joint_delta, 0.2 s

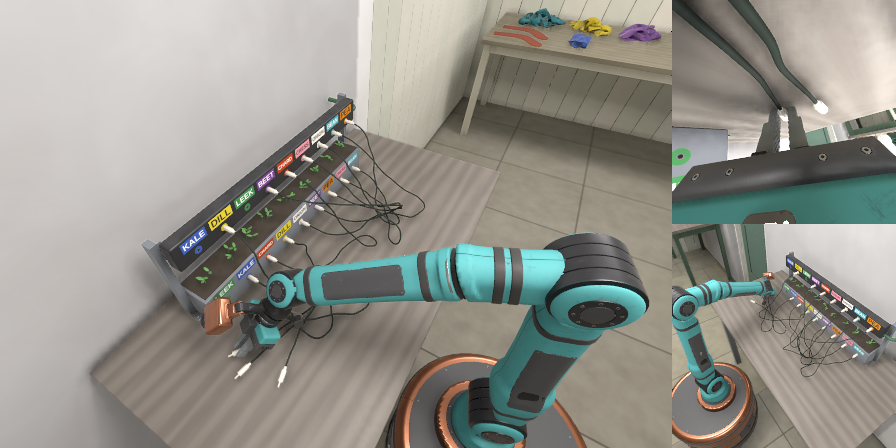R joints -33 0 117 46 38 -72, 565 446 16, 18 65 -74, -96 27 0, 12. Camera 127 497 833, 53 -45 -72, -66 -75 -2

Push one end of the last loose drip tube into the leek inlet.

R500501500500501500488
